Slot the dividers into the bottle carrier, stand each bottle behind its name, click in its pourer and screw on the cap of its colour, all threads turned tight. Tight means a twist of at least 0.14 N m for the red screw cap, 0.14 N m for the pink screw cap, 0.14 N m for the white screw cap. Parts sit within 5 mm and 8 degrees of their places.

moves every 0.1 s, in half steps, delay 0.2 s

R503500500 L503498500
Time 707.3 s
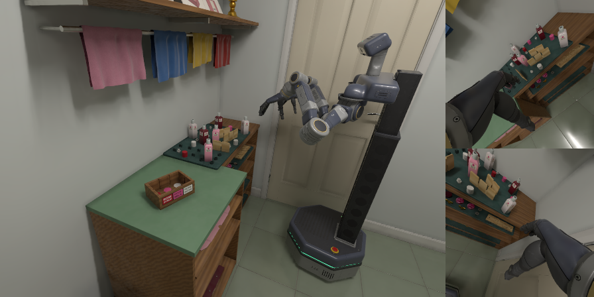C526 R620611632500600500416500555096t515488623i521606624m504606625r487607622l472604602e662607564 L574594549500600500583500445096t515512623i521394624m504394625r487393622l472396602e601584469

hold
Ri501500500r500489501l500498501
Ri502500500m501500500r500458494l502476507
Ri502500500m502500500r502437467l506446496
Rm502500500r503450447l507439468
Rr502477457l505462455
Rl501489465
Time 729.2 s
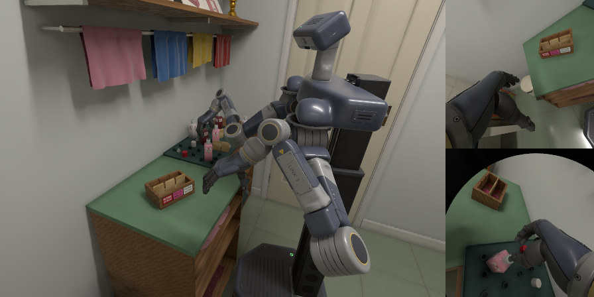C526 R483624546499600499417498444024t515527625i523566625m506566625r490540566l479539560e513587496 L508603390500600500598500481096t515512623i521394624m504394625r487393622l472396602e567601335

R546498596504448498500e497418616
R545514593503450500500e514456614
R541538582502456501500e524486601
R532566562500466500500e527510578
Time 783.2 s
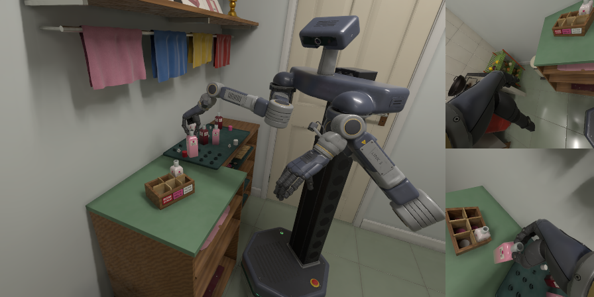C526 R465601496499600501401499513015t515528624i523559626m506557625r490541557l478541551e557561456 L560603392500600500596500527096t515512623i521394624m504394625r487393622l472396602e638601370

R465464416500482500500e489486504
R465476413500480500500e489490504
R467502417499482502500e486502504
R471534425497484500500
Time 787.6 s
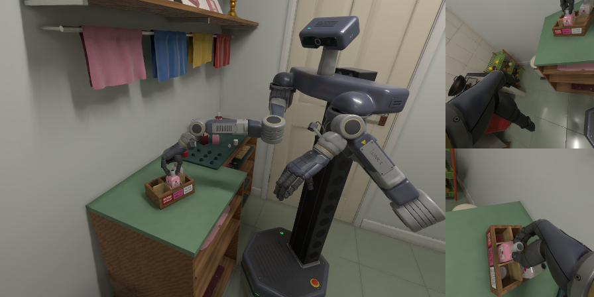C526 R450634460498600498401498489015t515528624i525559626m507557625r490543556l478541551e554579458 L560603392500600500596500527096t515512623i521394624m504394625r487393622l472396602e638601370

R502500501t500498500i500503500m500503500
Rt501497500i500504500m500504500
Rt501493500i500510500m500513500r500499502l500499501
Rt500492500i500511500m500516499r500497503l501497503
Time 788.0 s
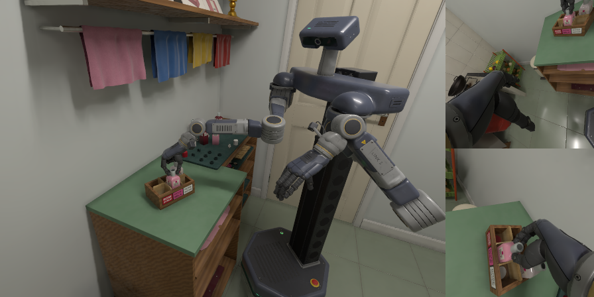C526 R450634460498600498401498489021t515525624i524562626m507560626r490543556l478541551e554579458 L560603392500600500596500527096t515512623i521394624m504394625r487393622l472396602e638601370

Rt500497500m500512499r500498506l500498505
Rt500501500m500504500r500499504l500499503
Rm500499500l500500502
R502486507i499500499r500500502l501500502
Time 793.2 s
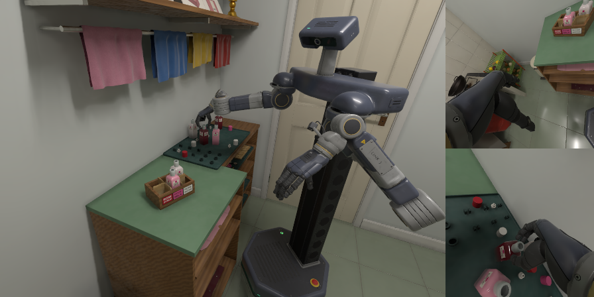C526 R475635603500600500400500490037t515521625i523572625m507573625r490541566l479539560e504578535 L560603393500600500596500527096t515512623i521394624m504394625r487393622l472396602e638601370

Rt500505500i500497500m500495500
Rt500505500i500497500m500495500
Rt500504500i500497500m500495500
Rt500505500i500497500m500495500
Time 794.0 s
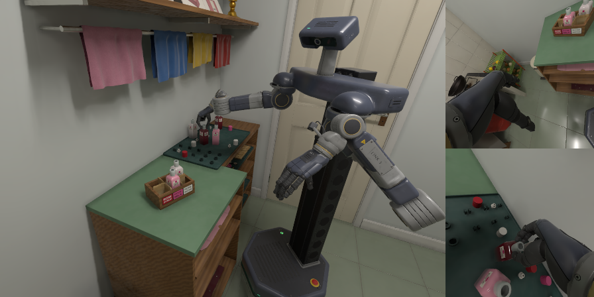C526 R475635603500600500400500490019t515529625i523565625m507562626r490541566l479539560e504578535 L560603393500600500596500527096t515512623i521394624m504394625r487393622l472396602e638601370

Ri500494500
R503500500i500494500
Ri500494500
Rt500505499i500498499m500498499
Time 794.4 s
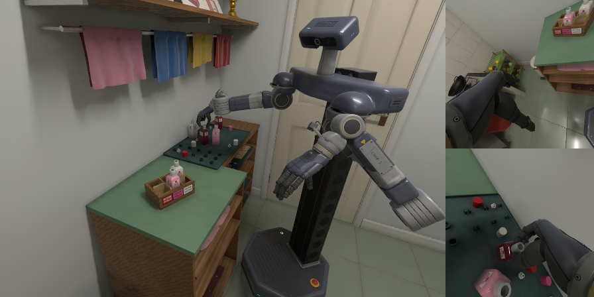C526 R475635603500600500400500490019t515528624i524561626m506563625r490541566l479539560e504578535 L560603393500600500596500527096t515512623i521394624m504394625r487393622l472396602e638601370

Rt501512497i499496497m500495498r500500498l500501498
Rt502517495i498493496m500493497r500500497l501500497
R500488497t502517495i498492497m500494497l501501497e498490496
R499466492t502512497i499493498m500496498r500500497l501501497e496480489
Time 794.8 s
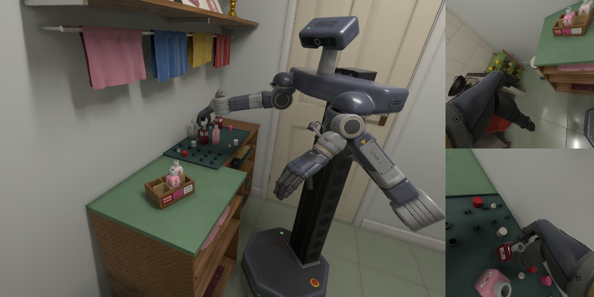C526 R475635603500600500400500490016t515529624i524560625m506561625r490541565l478539558e504578535 L560603393500600500596500527096t515512623i521394624m504394625r487393622l472396602e638601370

R494444475m500495498r500500497e493468474
R491428451t502514496i499491497m500494498l500500498
R487428427t502516495m500493497r500500497l500500498
R484440412t502517495i498490497l500500498
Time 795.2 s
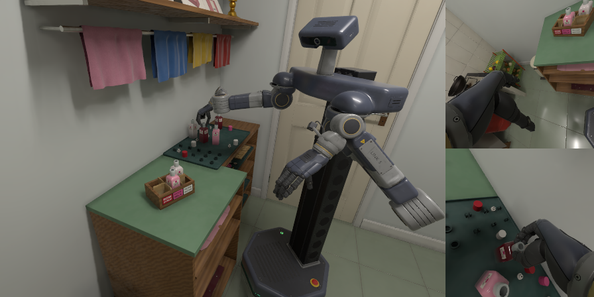C526 R474628600500600500400500490015t515530624i524560625m506561624r490541561l479540555e502573529 L560602393500600500596500527096t515512623i521394624m504394625r487393622l472396602e638601371

R480452404m500492497r500501497l500501498e510480405
R480462404i497489496l500501498e517480403
R480468404500502500500e524486406
R480472401r499501499l500501499e531488407
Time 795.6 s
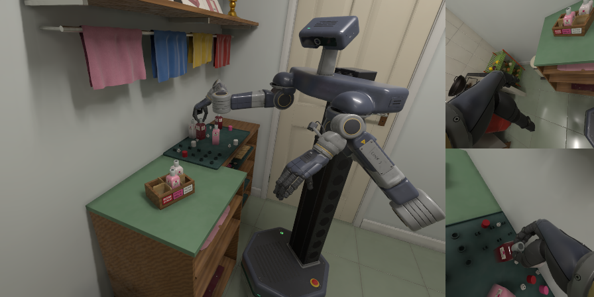C526 R469615577500600500400500490014t515531624i524560626m506560625r490541557l479541552e504568509 L560603393500600500596500527096t515512623i521394624m504394625r487393622l472396602e638601371

R480472401e536488414
R480474401e541494420
R478472403r500501499e545498426
R478472403e548494431
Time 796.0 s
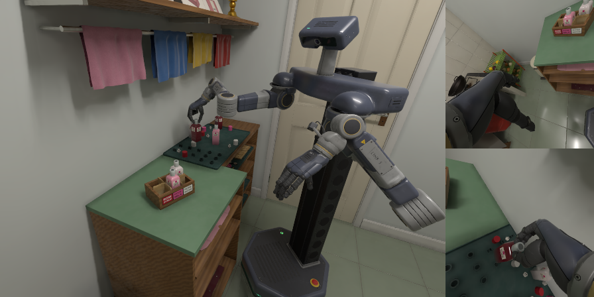C526 R465610558500600500400500491014t515530624i523559625m506560625r490542557l478542551e513566490 L560603393500600500596500527096t515512623i521394624m504394625r487393622l472396602e638601371

R480474401e552492432
R480472401e552496442
R480472401e550498451
R478472403e549498455
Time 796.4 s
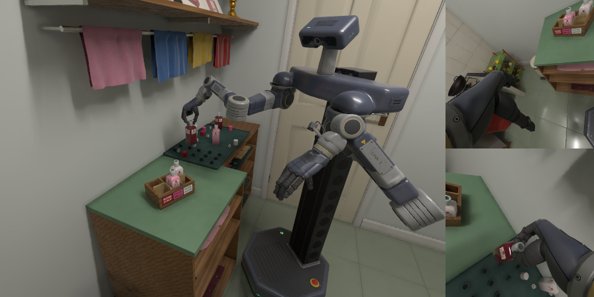C526 R459604533500600500400500491014t515530624i523559625m506560625r490543556l478542551e524565475 L560603392500600500596500527096t515512623i521394624m504394625r487393622l472396602e638601371

R478474403499500502500e546496462
R478474403e546498465
R480472404e541500471
R480472404e533500478
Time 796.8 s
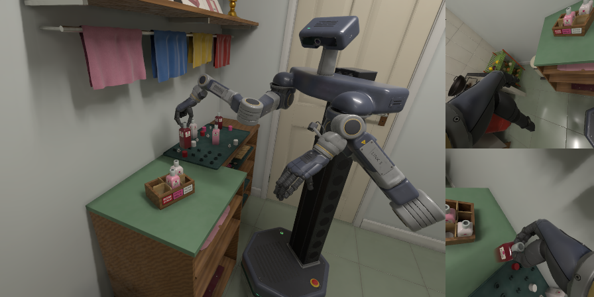C526 R455599514500600500400500491014t515530624i523559625m506560625r490543556l478542551e535565466 L560603392500600500596500527096t515512623i521394624m504394625r487393622l472396602e638601371

R480474404e531496481
R478472403499502502500e524496486
R478472403t503518495i499490497e516496490
R480474404e509496495
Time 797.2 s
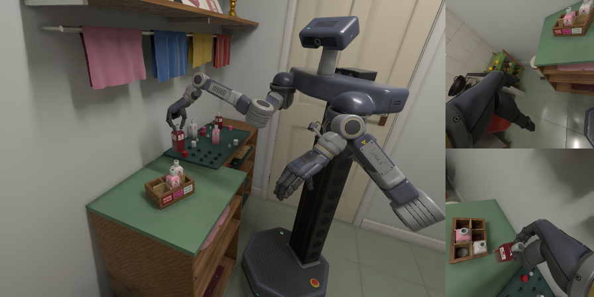C526 R450594492499600500400499491014t515530624i523559625m506560625r490543556l478542551e542564462 L560603392500600500596500527096t515512623i521394624m504394625r487393622l472396602e638601371

R478480403e503496497
R478492403e497500500
R479514408e495512503
R481540418e495520503
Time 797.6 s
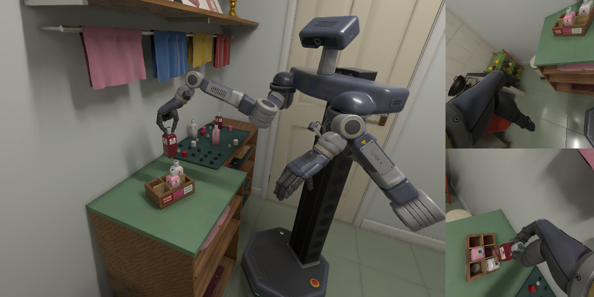C526 R444590466499600500400499492014t516531624i525560626m507560625r490543556l478542551e543564461 L560603392500600500596500527096t515512623i521394624m504394625r487393622l472396602e638601371

R486564435e500532503
R491582457e499546504
R496580476e502544504
R499564492e505534504
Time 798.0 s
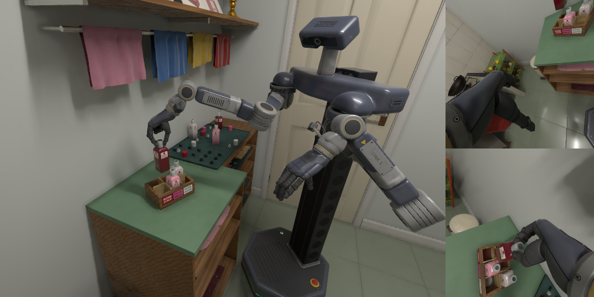C526 R441601452499600500400499492014t516531624i525560626m507560625r490543556l478542551e542571462 L560603392500600500596500527096t515512623i521394624m504394625r487393622l472396602e638601370

R503538500e503522503
R503514503e502508501
hold
hold
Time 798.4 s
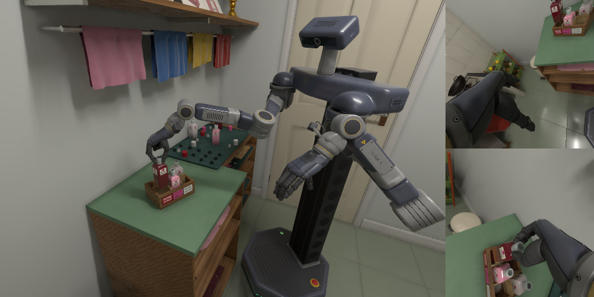C526 R441614449499600500400499492014t516531624i525560626m507560625r490543556l478542551e543576462 L560603392500600500596500527096t515512623i521394624m504394625r487393622l472396602e638601371

hold
hold
R501494506
hold
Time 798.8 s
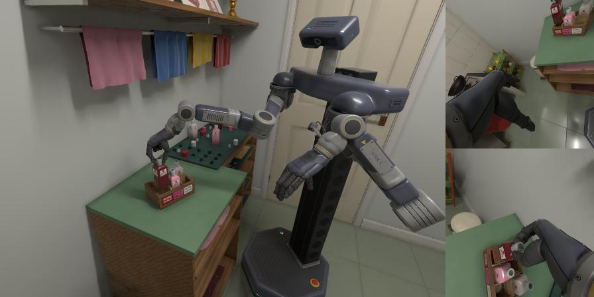C526 R441614449499600500400499492014t516531624i525560626m507560625r490543556l478542551e543576462 L560603392500600500596500527096t515512623i521394624m504394625r487393622l472396602e638601371

R501494506
hold
hold
R503496503
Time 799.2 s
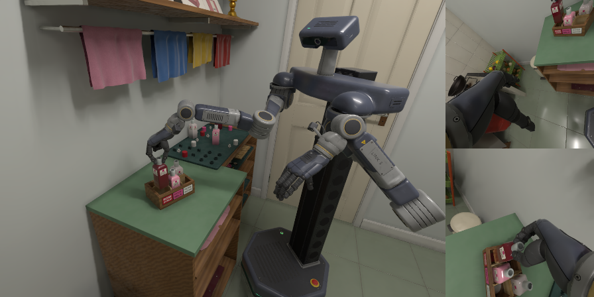C526 R440614450499600500400499492014t516531624i525560626m507560625r490543556l478542551e543576462 L560603392500600500596500527096t515512623i521394624m504394625r487393622l472396602e638601371

R504498501499504502500
R505500497497512503500t504517494i497489496m499491496
R503504497497514503500
R501508498
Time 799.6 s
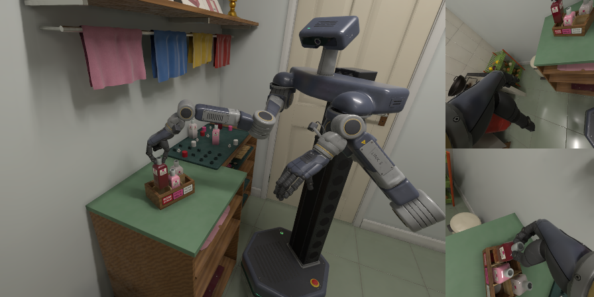C526 R441614450498600499400498495014t516531624i525560626m507560625r490543556l478542551e544577462 L560603392500600500596500527096t515512623i521394624m504394625r487393622l472396602e638601371

R502508501
R502506504
R502506507t501517495m500493497
R503506513
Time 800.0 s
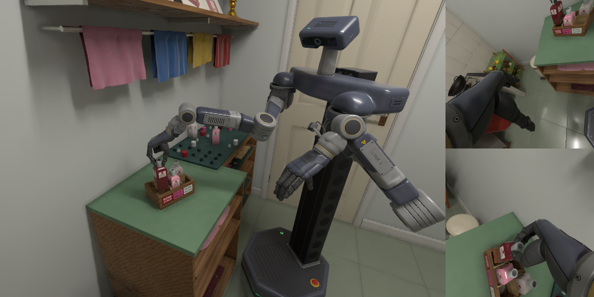C526 R440616449497600498400497499014t518530624i524560626m506559625r490543556l478542551e544579462 L560603392500600500596500527096t515512623i521394624m504394625r487393622l472396602e638601371

R503508513
R504510508498500499500
R503514503
R502518501
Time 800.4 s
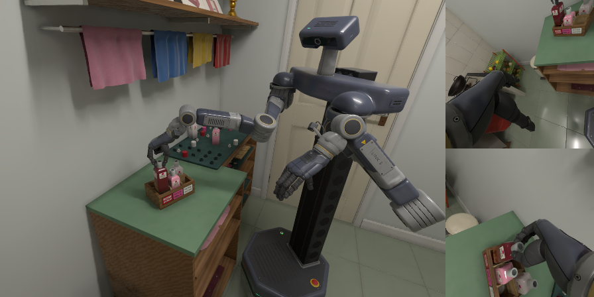C526 R441618450498600498400498499014t517530624i524560626m506559625r490543556l478542551e545580462 L560603392500600500596500527096t515512623i521394624m504394625r487393622l472396602e638601371

R501526498t500518494
R501534498
R502540501e501518506
R502540501e501516506
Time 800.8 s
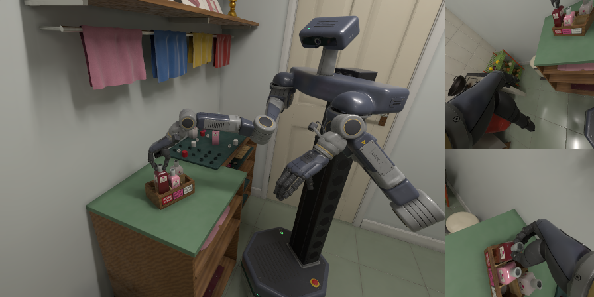C526 R441624450498600498400498499014t516530624i524560626m506559625r490543556l478542551e545584463 L560603392500600500596500527096t515512623i521394624m504394625r487393622l472396602e638601371

R503534503e499514504
R502522504e499510504
R502510504e497506503
Re499500502
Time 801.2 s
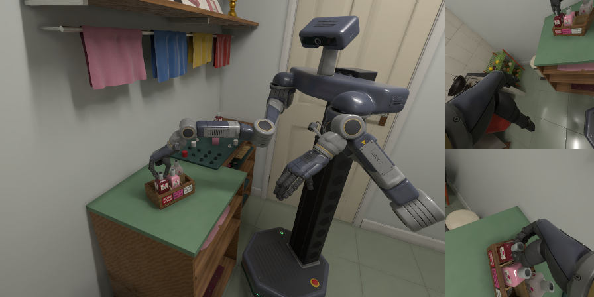C526 R441634450498600498400498499014t516530624i524560626m506560625r490543556l478542551e545587464 L560603392500600500596500527096t515512623i521394624m504394625r487393622l472396602e638601371

hold
hold
hold
R502498501t501509498i499495498m500496498
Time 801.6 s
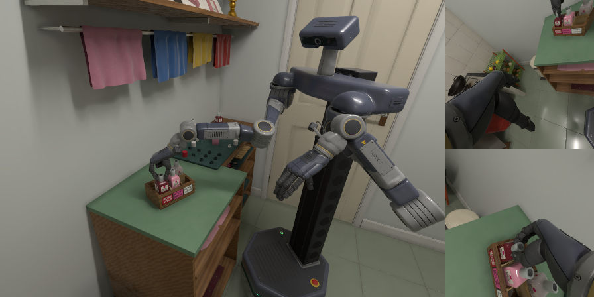C526 R441634450498600498400498499014t516530624i524560626m506560625r490543556l478542551e545587464 L560603392500600500596500527096t515512623i521394624m504394625r487393622l472396602e638601371

Rt499500500i500499500m500499500
Rt500498500i500502500m500501500
Rt500498500i500503500m500503500
R503498503t500497500i500504500m500504500
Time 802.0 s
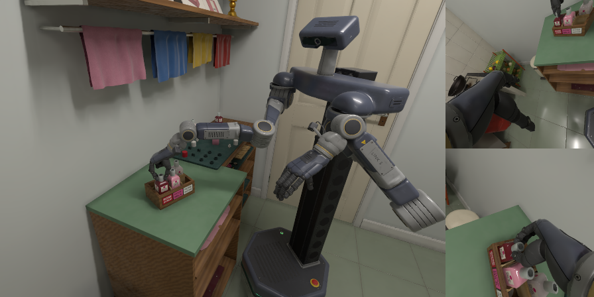C526 R441634450498600498400498499016t516529625i524561626m506560625r490543556l478542551e545587464 L560603392500600500596500527096t515512623i521394624m504394625r487393622l472396602e638601371

Rt500493500i500510500m500509500r500499502l500499501
Rt500493500i499513499m500511500r500497503l501498505
Ri499508499m500508500r500498506l500499503
Rm500503500r500499504l501498504
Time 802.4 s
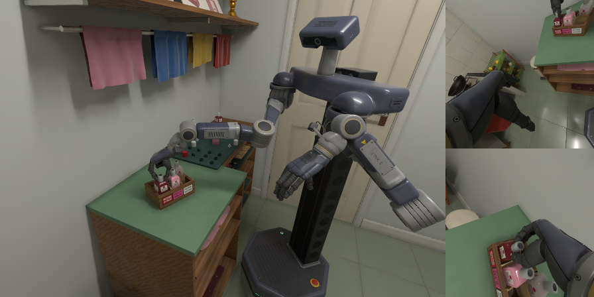C526 R441634450498600498400498499029t516524625i524568626m506568625r490542557l478541552e545587464 L560603392500600500596500527096t515512623i521394624m504394625r487393622l472396602e638601371

Ri500499500l501498503
R503488505r500500502
R505468509t499500500r500500502l500500502
R510448526500496500500r500500502
